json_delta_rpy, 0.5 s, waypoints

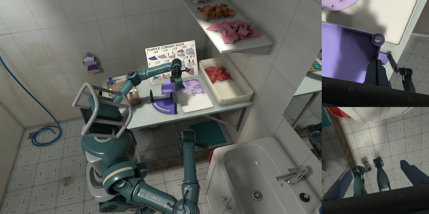R 381 -202 181, 0 0 -100, -18 -98 0, 110. L 565 324 169, 0 -1 -100, -11 -99 1, 2. Base. Camera 118 -654 1165, 21 64 -74, 93 -37 -6

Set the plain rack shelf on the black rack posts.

{"right": {"position": {"x": -0.3, "y": 0.0, "z": 0.1}, "rotation": {"roll": -0.1, "pitch": -0.4, "yaw": 0.0}}, "left": {"position": {"x": -22.8, "y": 18.9, "z": -0.6}, "rotation": {"roll": 0.2, "pitch": 0.6, "yaw": 47.1}, "grip": 0.00}, "base": {"forward": 0.2, "left": 0.0, "turn_left": 0.0}}
